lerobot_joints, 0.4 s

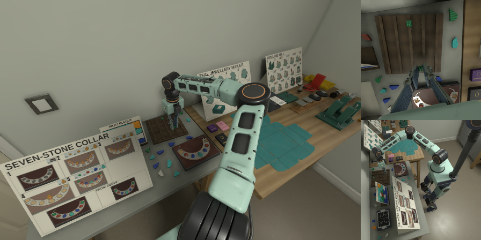R joints 61 77 79 89 -78 79 19, 560 -173 931, 1 -1 -100, 12 -99 2, 16. Torso joints 415. Base. Head -29 43. Camera -7 96 1557, 64 -35 -68, -48 -88 0
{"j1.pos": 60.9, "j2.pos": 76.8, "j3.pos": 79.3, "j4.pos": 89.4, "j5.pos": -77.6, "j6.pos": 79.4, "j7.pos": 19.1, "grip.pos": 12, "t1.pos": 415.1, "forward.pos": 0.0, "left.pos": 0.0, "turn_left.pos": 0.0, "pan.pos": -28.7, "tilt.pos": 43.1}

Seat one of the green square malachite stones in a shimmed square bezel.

{"j1.pos": 72.1, "j2.pos": 73.9, "j3.pos": 81.4, "j4.pos": 110.5, "j5.pos": -78.0, "j6.pos": 76.8, "j7.pos": 24.1, "grip.pos": 11, "t1.pos": 414.2, "forward.pos": -0.1, "left.pos": 0.0, "turn_left.pos": 0.0, "pan.pos": -28.7, "tilt.pos": 43.1}
